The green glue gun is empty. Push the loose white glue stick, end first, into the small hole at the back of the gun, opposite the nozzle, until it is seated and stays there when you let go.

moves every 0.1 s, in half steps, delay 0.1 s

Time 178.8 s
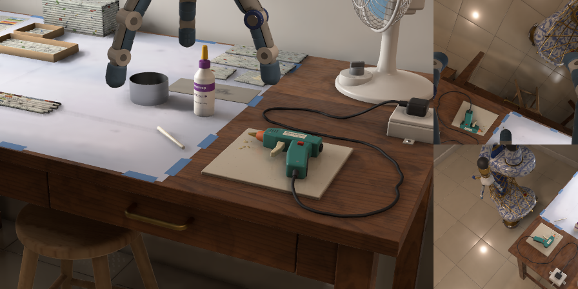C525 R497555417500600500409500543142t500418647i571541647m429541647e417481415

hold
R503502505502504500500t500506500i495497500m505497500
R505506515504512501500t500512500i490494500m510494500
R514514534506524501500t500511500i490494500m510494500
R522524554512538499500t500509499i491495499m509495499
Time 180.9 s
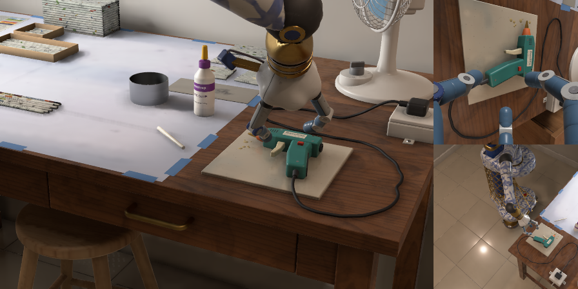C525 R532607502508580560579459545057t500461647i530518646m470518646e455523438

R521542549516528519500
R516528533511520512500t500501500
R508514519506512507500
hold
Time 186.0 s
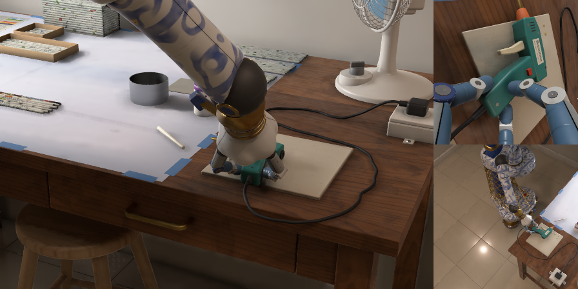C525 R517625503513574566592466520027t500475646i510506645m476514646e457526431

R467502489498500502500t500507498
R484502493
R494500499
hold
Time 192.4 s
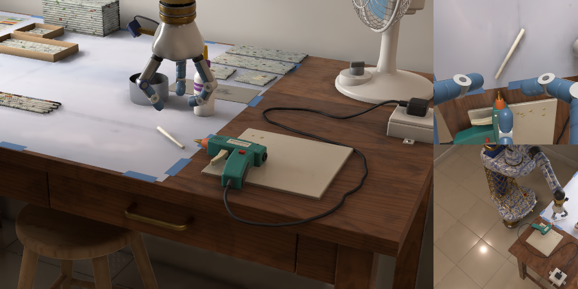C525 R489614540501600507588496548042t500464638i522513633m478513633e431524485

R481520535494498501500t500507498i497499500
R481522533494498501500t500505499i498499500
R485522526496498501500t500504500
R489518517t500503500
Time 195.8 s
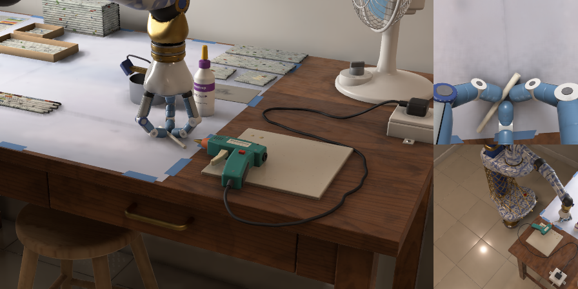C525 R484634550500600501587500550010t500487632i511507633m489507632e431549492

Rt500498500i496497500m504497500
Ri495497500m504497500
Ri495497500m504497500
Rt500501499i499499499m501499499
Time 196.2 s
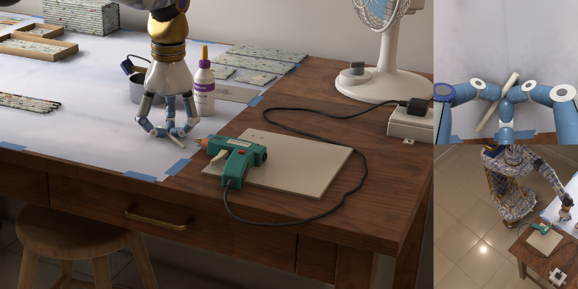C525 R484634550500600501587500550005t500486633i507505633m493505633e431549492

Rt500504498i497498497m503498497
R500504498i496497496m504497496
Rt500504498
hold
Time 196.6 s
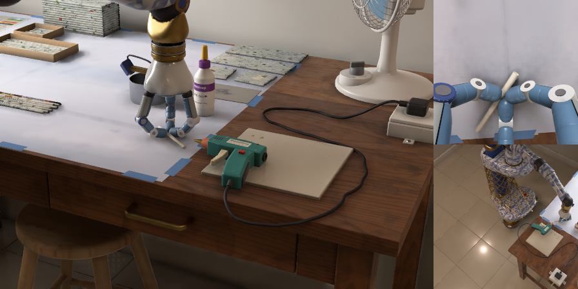C525 R484634550500600501587500550004t500486632i507504633m493504632e431548492

hold
R500496500
R500488500
R500478500
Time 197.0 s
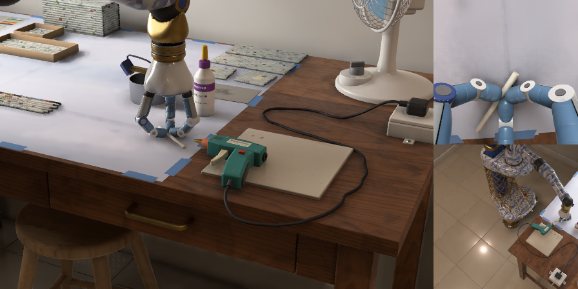C525 R484634550500600500587500550004t500486632i507504633m493504632e431548492

R500472498
R505458495
R511446493
R514452489498500500500
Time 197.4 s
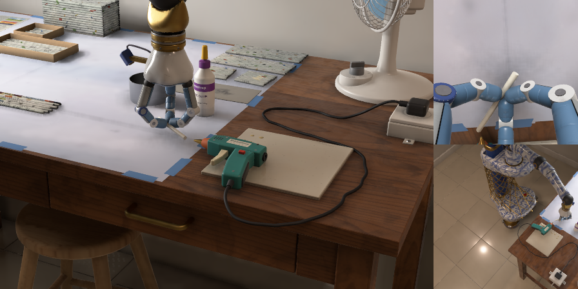C525 R484628550500600501587500550004t500486632i507504633m493504632e431544492

R512468489
R509484494
hold
hold
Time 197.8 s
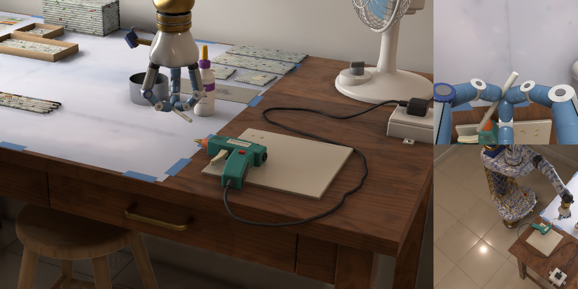C525 R487621548500600500587500550004t500486632i507504633m493504632e431541491

hold
R505496495502510500500
R516492488504522499500
R532484477508542500500
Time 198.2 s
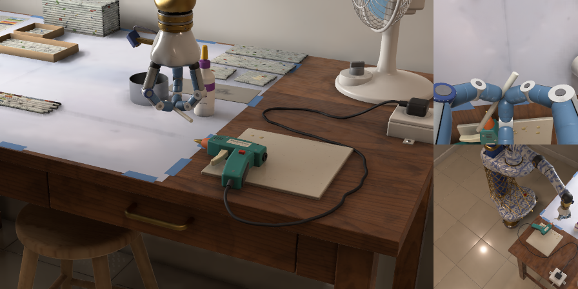C525 R488620547500600501589500546004t500486632i507504633m493504632e432540490

R546478465513560501500
R562474455517580502500
R570474447519592504500
R576480444520598508500
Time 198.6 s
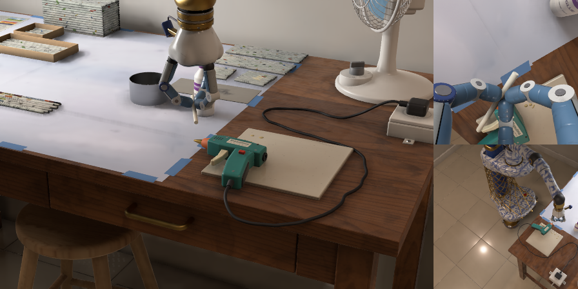C525 R499616539502599510600498498004t500486632i507504633m493504632e435533485

R577486442521600512500
R580492443521598514500
R579498441524598515500
R581506441526598517500
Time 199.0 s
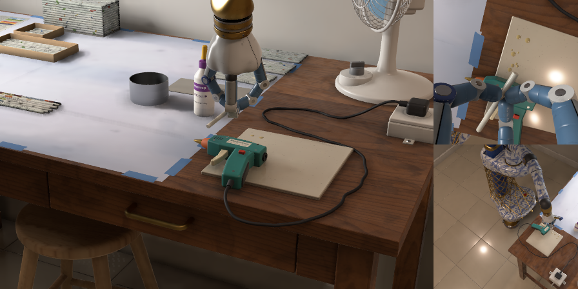C525 R515613527506597523573512432004t500486632i507504633m493504632e441530477

R581510439527596521500
R581514441527596521500
R578518444527594521500
R567524450525584519500
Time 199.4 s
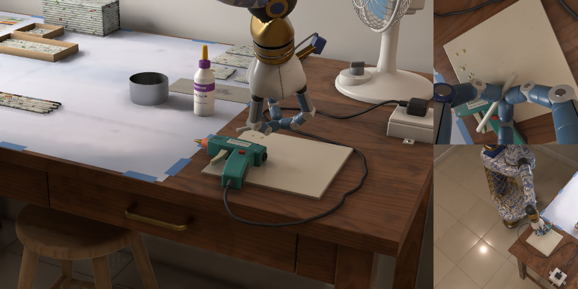C525 R532615515514593535508535406004t500486632i507504633m493504632e449534467

R554534459522570516500
R537546473517550511500
R521552485512532508500
R509546494507518505500
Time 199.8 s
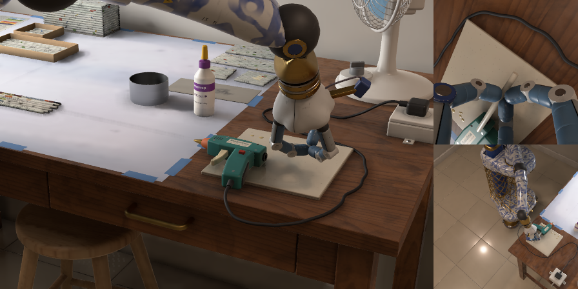C525 R543624507521589541462546419004t500486632i507504633m493504632e454542461

R502534500502508502500
R498518502
R498506500500500500500
hold
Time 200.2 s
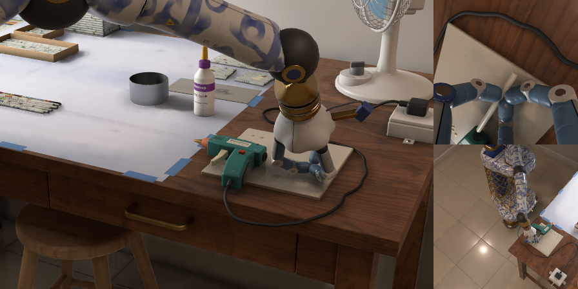C525 R543630507522588541457547423004t500486632i507504633m493504632e455547461

R500498500
hold
hold
R494504499500502500500
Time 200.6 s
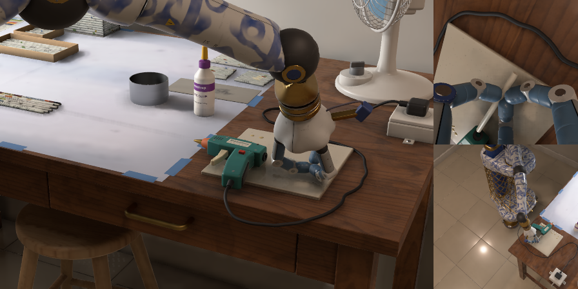C525 R543630507522588541457547423004t500486632i507504633m493504632e455547461

R488506501
R486504503
R491500504
R494500501
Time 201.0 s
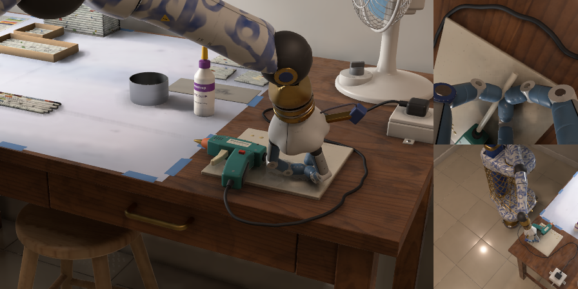C525 R541631507523588541456547423004t500486632i507504633m493504632e454544462

hold
hold
hold
R497500503498502502500
R493498504497502503500
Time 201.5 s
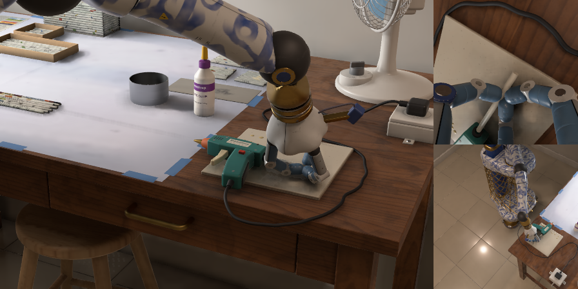C525 R541631507522588541456547423004t500486632i507504633m493504632e454544462

R489498507495500503500
R485498507495500503500
R483500508495500503500
R483498508
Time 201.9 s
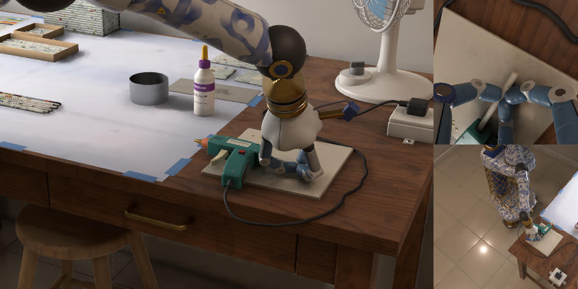C525 R538631509521590538454543422004t500486632i507504633m493504632e453543464

R484500510496500501500
R485500507
hold
hold
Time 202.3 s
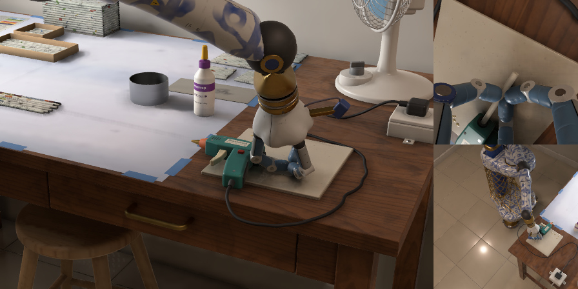C525 R535631510520591536454541421004t500486632i507504633m493504632e451540467

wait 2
Rt500502499i499499498m501499498
Rt500498499i505503499m495502499
Rt500496500i509505500m491505500
Rt500495500i509505501m491505501
hold
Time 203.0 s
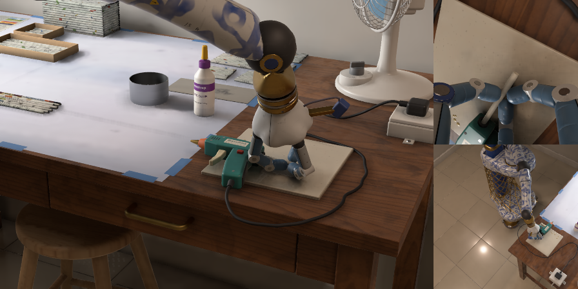C525 R535631510520591536454541421011t500484632i511506632m489506631e451540467

Rt500499500m496502501
hold
R498498500
R497490497
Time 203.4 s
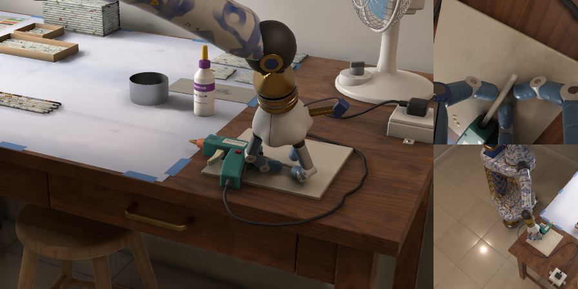C525 R535631510520591536454541421022t500481632i516510633m483510633e451540467

R494478493
R488462492496498499500m501500500
R481448496489498498500m501499500
R473438500483496496500
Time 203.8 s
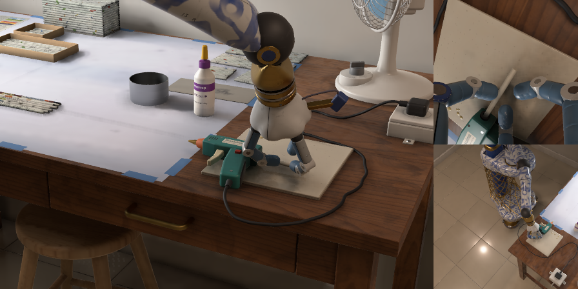C525 R533626509520592535454540421022t500481632i516510633m483510633e449535467

R470436503480496494500
R476448503485496495500
R484468503489498496500
R492486502
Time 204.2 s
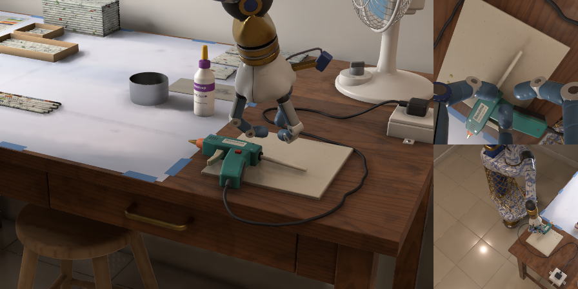C525 R528614509523594525458532415022t500481632i516510633m483509633e442523472

hold
R500498500
hold
Rt500500501
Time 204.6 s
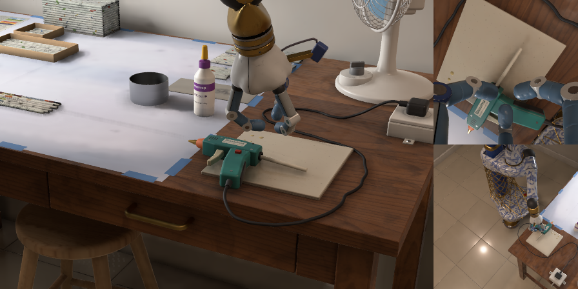C525 R527612509523595522458531414022t500481632i516510633m483509633e440522473

Rt500493507i506503506m494504506
Rt500476514i523513515m477514515
Rt500456515i539522515m461523515
Rt500451507i545526506m455526506
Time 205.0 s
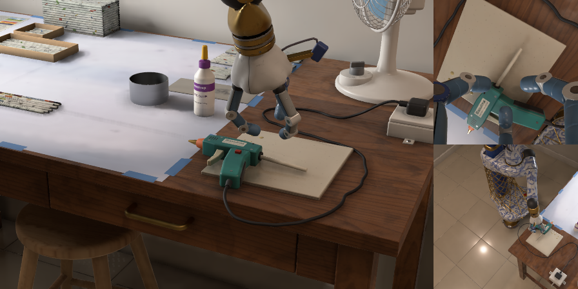C525 R527612509523595522458531414054t500465644i531518645m469518645e440522473

Rt500463500i530518500m470517500
Rt500480497i518510497m483510497
Ri507504498m493504498
Rt500497499
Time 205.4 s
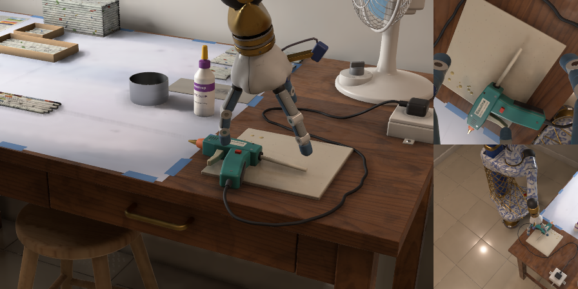C525 R527612509523595522458531414142t500420647i569540647m431540647e440522473

R498500500498500500500t500505499i499499499m501499499
R495498505493498497500t500513500i493496500m507496500
R488496511487496495500t500513500i490494500m510494500
R483494514482496494500t500509500i490494500m510494500
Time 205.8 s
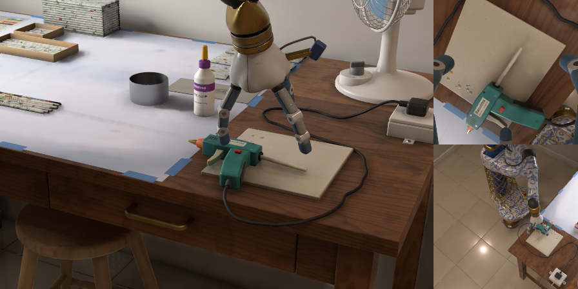C525 R527612510524595519459528413132t500428647i565538647m435538647e439522475

R479492517480496492500t500505500i491495500m509495500
R479494517479496490500t500504500i491495500m510495500
R479494517477496491500t500504500i490495500m510495500
R480496519477494491500t500506500i491495500m510494500
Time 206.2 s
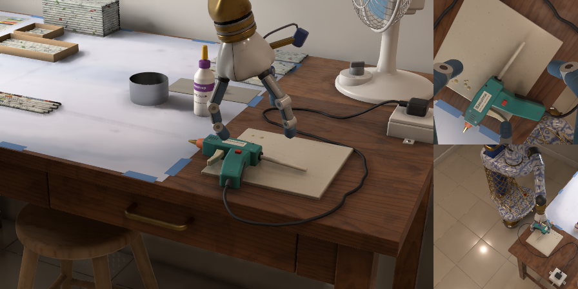C525 R522611513529595506464517409108t500436647i553531647m447531647e433522482

R478498519477494489500t500507500i490494500m509494500
R477500517477496489500t500508500i490494500m510494500
R477502517479496488500t500508500i490494500m510494500
R477504517479494488500t500508500i490494500m510494500
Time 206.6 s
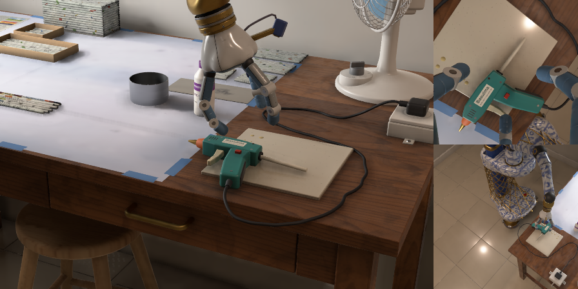C525 R518610516537593492468505405084t500445647i541524647m459524647e425525490

R477506517479494488500t500508500i495497500m505497500
R479508517479496488500t500509500i495497500m505498500
R479510517479496488500t500512500
R479510517481496488500t500505499i491495498m509495498
